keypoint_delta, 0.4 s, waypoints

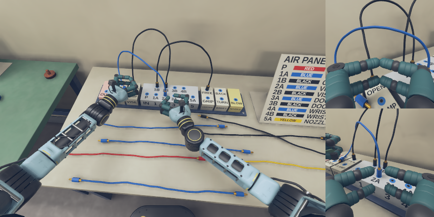R 34 535 442, -34 8 94, 94 -4 35, 15, tips 19 -16 109, 19 16 109, -19 16 109, -19 -16 109. L -136 506 523, 50 0 87, 87 8 -49, 0, tips 19 6 109, 19 -7 109, -19 -7 108, -19 7 108. Base. Head 0 54. Camera 644, 0 81 58, 100 0 0

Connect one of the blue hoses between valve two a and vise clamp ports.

R500500500496500498504500501t500500500i500500500m500500500r500500500 L493494493502512497502513498t500502499i500499499m500498499r500501500 B500500500
